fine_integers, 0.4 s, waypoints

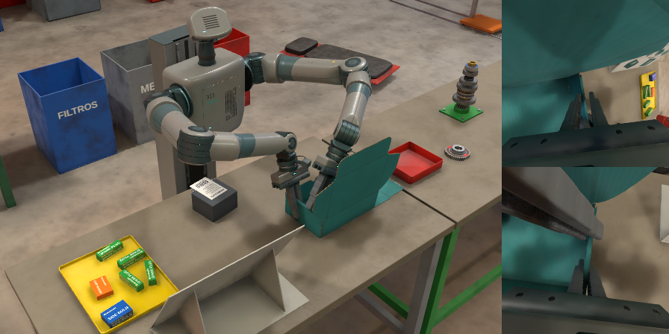R 607 -95 35, 33 -4 -94, -12 -99 0, 9. L 666 -95 103, -1 -58 -82, -11 -81 57, 20. Base. Camera 1546 -1243 1266, -58 57 -57, 70 71 -1
60652,-9531,3457,30668,-1883,5304,917,66591,-9528,10332,25235,-1379,344,1974,0,0,0

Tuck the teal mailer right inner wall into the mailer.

60647,-9551,3556,30702,-1897,5354,791,66500,-9431,10427,25237,-1378,323,1377,8,11,2
